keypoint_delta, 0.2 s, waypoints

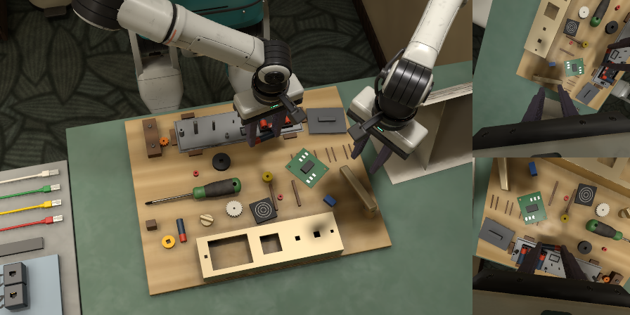R 86 1047 582, 0 100 -1, -91 0 -42, 49. L 277 955 481, 0 100 0, -72 0 70, 34. Base. Camera 1904, 2 89 45, 100 -3 0

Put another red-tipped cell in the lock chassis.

R515490527470499520530499480 L499500501502500498502500498 B499500500
